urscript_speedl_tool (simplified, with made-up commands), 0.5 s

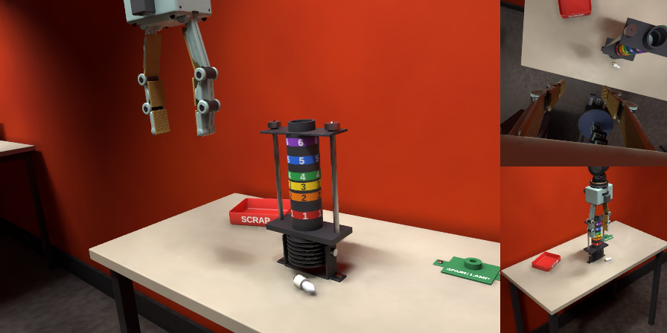R -123 73 694, -1 100 0, 80 0 -60, 97. Camera 378, -2 22 97, 100 9 0

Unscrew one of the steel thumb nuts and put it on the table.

speedl(in_tool([0.212, 0.129, -0.061, 0.00, 0.00, -0.36]), a=5)
rq_move(202)
